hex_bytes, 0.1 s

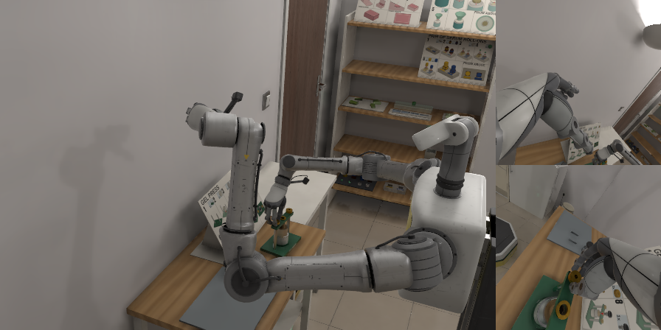R 141 1098 1728, 1 100 1, -58 1 -81, 20, tips 15 31 134, 27 68 135, 6 66 135, -11 46 60. L -63 485 1258, 39 45 80, 85 15 -50, 104, tips 9 10 133, 25 -112 135, 7 -113 135, -11 -113 131. Base. Camera 1252, 1 44 90, 100 -3 0

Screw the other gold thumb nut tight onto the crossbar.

8048058007F480EA8FF33800800800800800800800800800800800800804803803800800800000800800800800800800800800800800800800801800803
